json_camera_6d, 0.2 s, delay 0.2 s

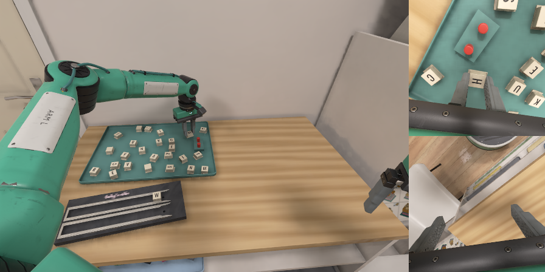R 361 143 345, 0 79 61, -91 -26 33, 110. L -66 -19 858, 0 79 61, -87 30 -38, 25. Base. Head 25 38. Camera 555, 0 -79 -61
{"right": {"position": [0.361, 0.143, 0.345], "rotation": [-0.422, 0.554, -0.718, -0.907, -0.257, 0.334], "gripper": 0.110}, "left": {"position": [-0.066, -0.019, 0.858], "rotation": [0.488, 0.534, -0.690, -0.873, 0.301, -0.384], "gripper": 0.025}, "base": [0.000, 0.000, 0.000], "head": [0.435, 0.655]}

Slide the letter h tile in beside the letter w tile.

{"right": {"position": [0.361, 0.143, 0.345], "rotation": [-0.422, 0.555, -0.717, -0.907, -0.258, 0.334], "gripper": 0.110}, "left": {"position": [-0.073, 0.001, 0.783], "rotation": [0.071, 0.615, -0.785, -0.997, 0.048, -0.053], "gripper": 0.000}, "base": [0.000, 0.000, 0.000], "head": [0.433, 0.655]}
